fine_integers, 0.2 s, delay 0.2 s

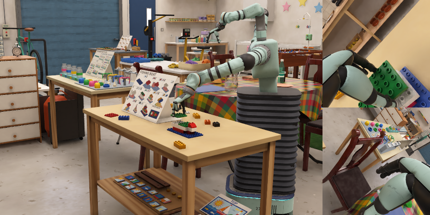R 372 -310 434, 0 0 -100, 91 -42 0, 81, tips 13 -10 103, 18 89 104, 3 90 105. L 478 642 93, 0 0 -100, -70 -72 0, 40, tips 12 -4 106, 12 -75 107, 5 -38 53. Base. Camera 172 2652 563, 19 -96 -21, -98 -20 0
37171,-30995,43413,26500,16854,-26,8060,1264,-1038,10329,1779,8901,10427,341,8964,10527,47805,64188,9259,-29079,11833,4,3967,1230,-379,10628,1224,-7452,10729,544,-3761,5263,0,0,0

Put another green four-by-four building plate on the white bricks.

37163,-31004,43411,26507,16860,-25,8060,1258,-1031,10331,1785,8895,10429,337,8960,10529,47644,64288,7252,-29103,11990,-65,2432,1259,-1992,10632,1373,-5805,10734,546,-3741,5284,12,-14,0
